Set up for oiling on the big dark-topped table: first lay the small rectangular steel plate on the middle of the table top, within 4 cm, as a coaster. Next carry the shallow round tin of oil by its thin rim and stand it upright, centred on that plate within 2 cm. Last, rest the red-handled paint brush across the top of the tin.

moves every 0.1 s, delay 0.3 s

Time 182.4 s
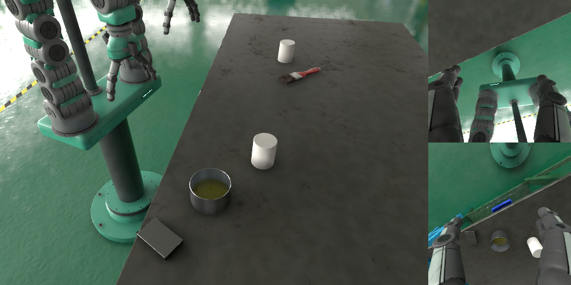C542 R441609432500600500561500579126t500425646i512574647m488574647e389529467 L470594509500600500439500421126t500575645i512426647m488426647e425526552

hold
R501503497t500506500i500494500m500494500
R502506491t500512500i500489500m500489500
R504511482t500511500i500489500m500489500
R507516473t500509499i500490499m500490499
R510521465t500507500i500489500m500489500
R511523459t500506500i500489500m500489500
R512526455t500506500i500495500m500495500
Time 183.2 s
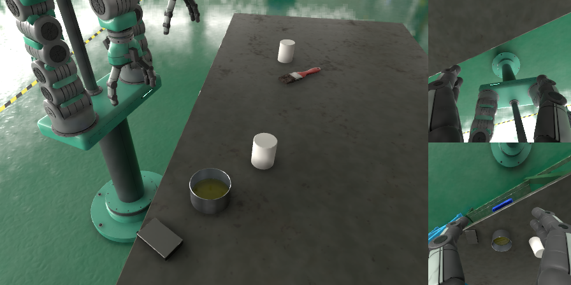C542 R442612427500600500561500579108t500437646i512562647m488562647e391530464 L470594509500600500439500421126t500575645i512426647m488426647e425526552

R512526454499501499500t500506500i500496500m500496500
R512526455t500505500i500501500m500501500
R513526455t500505501i500492500m500492500
R512526454t500499500i500498500m500498500
R512527454t500501500i500499500m500499500
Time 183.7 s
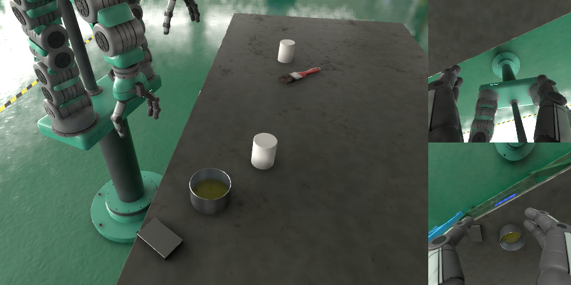C542 R448625405500600501562499579087t500446646i512551647m488551647e400538445 L470594509500600500439500421126t500575645i512426647m488426647e425526552

R513526454499501499500t500513499i500491500m500491500
R513526454t500502500i500500499m500500499
R513526454t500504500i500497500m500497500
R513526454t500495500i500505500m500505500
R512528456i500503500m500503500
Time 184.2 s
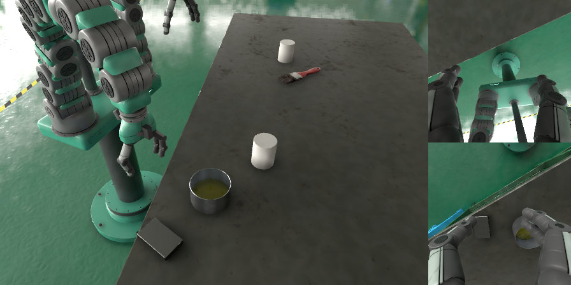C542 R454639382500600502562499578072t500455646i512544647m488544647e410550426 L470594509500600500439500421126t500575645i512426647m488426647e425526552

R512529457
R511531461
R509530468
R506527478499501500500
R504520489
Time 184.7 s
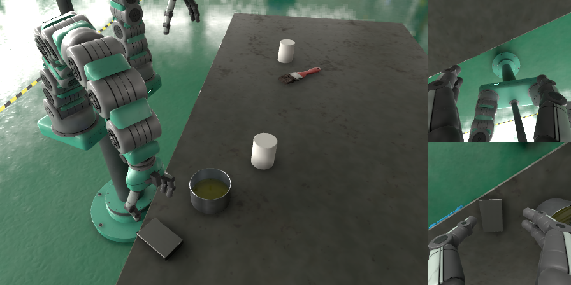C542 R461653359500600501562499578080t500451646i512548647m488548647e421566407 L470594509500600500439500421126t500575645i512426647m488426647e425526552

R502513496
hold
R500501500
hold
hold
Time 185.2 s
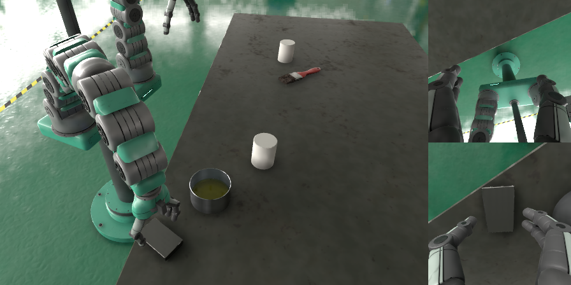C542 R463664351500600501563499578080t500451646i512548647m488548647e426578399 L470594509500600500439500421126t500575645i512426647m488426647e425526552

R500503500
R500509500t500501499i500499500m500499500
R500515500500499499500
R501520499t500510499i500493500m500493500
R501519499t500502500i500497500m500497500
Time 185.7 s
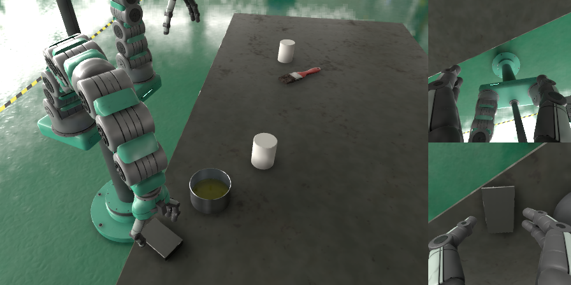C542 R463665351500600501563500578080t500451646i512548647m488548647e426578400 L470594509500600500439500421126t500575645i512426647m488426647e425526552

R500515500t500505500i500495500m500495500
R500508500t500500501i500499500m500499500
R500504500
Ri500499500m500499500
Rt500506500i500494500m500494500
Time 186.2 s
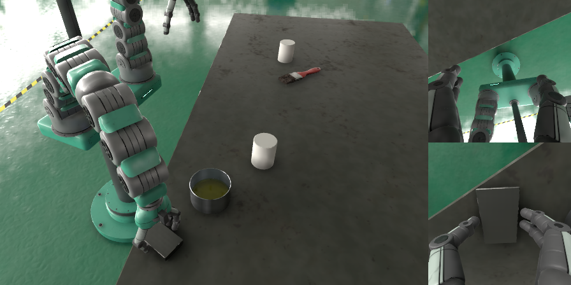C542 R463674351501600501562499578069t500457645i512543647m488543647e426582398 L470594509500600500439500421126t500575645i512426647m488426647e425526552

Rt500511500i500489500m500489500
Rt500509499i500493500m500493500
Rt500519496i500486498m500486498
Rt500531491i500477495m500477495
Rt500532490i500475494m500475494
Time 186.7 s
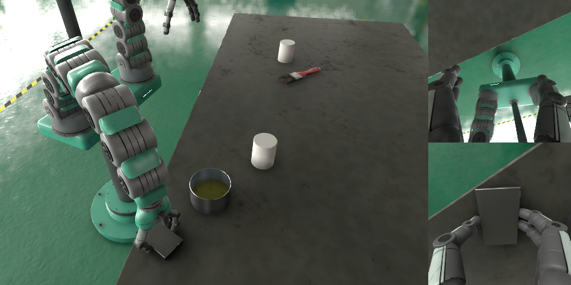C542 R463674351501600501562499578060t500461646i512538647m488538647e426582398 L470594509500600500439500421126t500575645i512426647m488426647e425526552

Rt500534488i500472493m500472493
Rt500534489
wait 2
R500492501
R501484503
R503471506
R505460510
R508455519
R512457528
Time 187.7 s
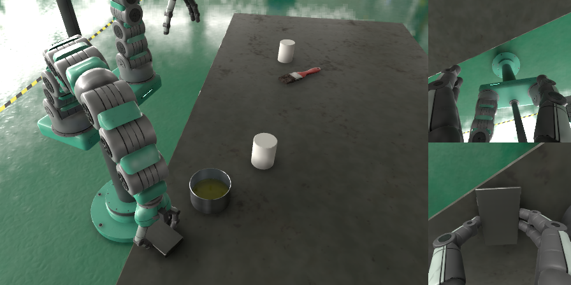C542 R463671352501600501562499578058t500462645i512538646m488538646e426581399 L470594509500600500439500421126t500575645i512426647m488426647e425526552

R516465537
R519475544
R520487548
R520493550
R522496550500500500500
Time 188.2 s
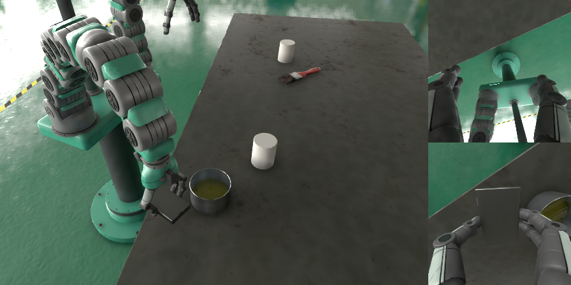C542 R469652366501600500562499578058t500462645i512538646m488538646e426568409 L470594509500600500439500421126t500575645i512426647m488426647e425526552

R522499550
R521500550
R521498550
R521499550
R521500549
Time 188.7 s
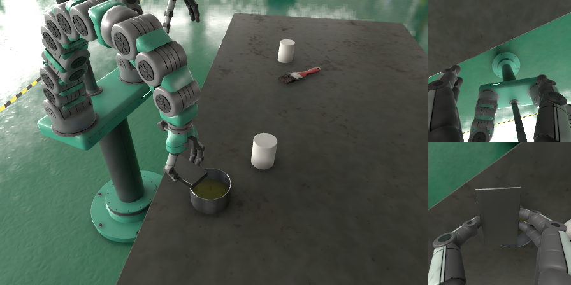C542 R480651391501600500562500578058t500462645i512538646m488538646e431561426 L470594509500600500439500421126t500575645i512426647m488426647e425526552

R521503549
R521507549
R519514547
R517522544
R514530534
